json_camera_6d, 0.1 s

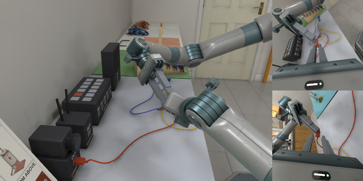R 115 33 786, 43 78 -45, -38 61 70, 36. L 120 65 746, -13 8 99, 88 46 8, 11. Base. Camera 533, 0 -90 -44
{"right": {"position": [0.115, 0.033, 0.786], "rotation": [-0.822, 0.129, -0.555, -0.377, 0.607, 0.700], "gripper": 0.036}, "left": {"position": [0.120, 0.065, 0.746], "rotation": [0.451, -0.883, 0.133, 0.882, 0.463, 0.083], "gripper": 0.011}, "base": [0.000, 0.000, 0.000]}

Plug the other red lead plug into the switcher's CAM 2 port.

{"right": {"position": [0.124, 0.047, 0.778], "rotation": [-0.817, 0.122, -0.564, -0.386, 0.612, 0.691], "gripper": 0.036}, "left": {"position": [0.120, 0.065, 0.746], "rotation": [0.451, -0.883, 0.132, 0.882, 0.463, 0.085], "gripper": 0.000}, "base": [0.000, 0.000, 0.000]}
